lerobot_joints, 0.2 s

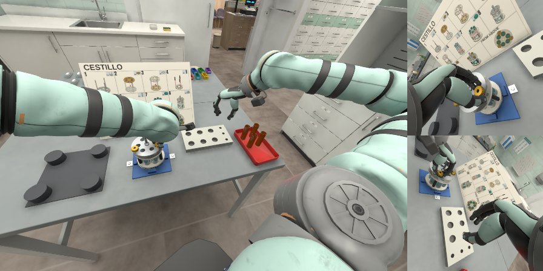R joints 105 122 -92 130 116 -59 26, 397 -371 202, 0 0 -100, 94 34 0, 28, tips 13 19 104, 20 60 105, 5 59 105. L joints 131 9 -107 86 104 -73 129, 468 -150 115, 0 0 -100, -100 -1 0, 22, tips 13 -22 105, 21 -56 105, 6 -57 105. Torso joints 222. Base. Camera 139 -54 497, 52 -47 -71, -60 -80 9
{"right_j1.pos": 105.1, "right_j2.pos": 122.2, "right_j3.pos": -91.7, "right_j4.pos": 130.0, "right_j5.pos": 116.0, "right_j6.pos": -58.7, "right_j7.pos": 25.8, "right_grip.pos": 35, "right_thumb_x.pos": 12.7, "right_thumb_y.pos": 18.9, "right_thumb_z.pos": 104.3, "right_index_x.pos": 20.3, "right_index_y.pos": 59.6, "right_index_z.pos": 105.1, "right_middle_x.pos": 5.2, "right_middle_y.pos": 59.4, "right_middle_z.pos": 104.9, "left_j1.pos": 130.6, "left_j2.pos": 9.3, "left_j3.pos": -107.0, "left_j4.pos": 85.6, "left_j5.pos": 103.6, "left_j6.pos": -72.8, "left_j7.pos": 129.1, "left_grip.pos": 27, "left_thumb_x.pos": 12.8, "left_thumb_y.pos": -22.2, "left_thumb_z.pos": 104.6, "left_index_x.pos": 20.5, "left_index_y.pos": -56.1, "left_index_z.pos": 105.2, "left_middle_x.pos": 5.6, "left_middle_y.pos": -57.1, "left_middle_z.pos": 105.2, "t1.pos": 222.2, "forward.pos": 0.0, "left.pos": 0.0, "turn_left.pos": 0.0}

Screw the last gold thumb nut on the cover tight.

{"right_j1.pos": 105.1, "right_j2.pos": 122.2, "right_j3.pos": -91.8, "right_j4.pos": 130.0, "right_j5.pos": 116.1, "right_j6.pos": -58.7, "right_j7.pos": 25.7, "right_grip.pos": 35, "right_thumb_x.pos": 12.8, "right_thumb_y.pos": 19.1, "right_thumb_z.pos": 104.3, "right_index_x.pos": 20.3, "right_index_y.pos": 59.7, "right_index_z.pos": 105.1, "right_middle_x.pos": 5.2, "right_middle_y.pos": 59.4, "right_middle_z.pos": 104.9, "left_j1.pos": 130.6, "left_j2.pos": 9.3, "left_j3.pos": -107.0, "left_j4.pos": 85.6, "left_j5.pos": 103.7, "left_j6.pos": -73.0, "left_j7.pos": 129.0, "left_grip.pos": 19, "left_thumb_x.pos": 12.8, "left_thumb_y.pos": -26.2, "left_thumb_z.pos": 104.6, "left_index_x.pos": 20.0, "left_index_y.pos": -52.2, "left_index_z.pos": 105.2, "left_middle_x.pos": 5.6, "left_middle_y.pos": -53.1, "left_middle_z.pos": 105.2, "t1.pos": 222.2, "forward.pos": 0.0, "left.pos": 0.0, "turn_left.pos": 0.0}
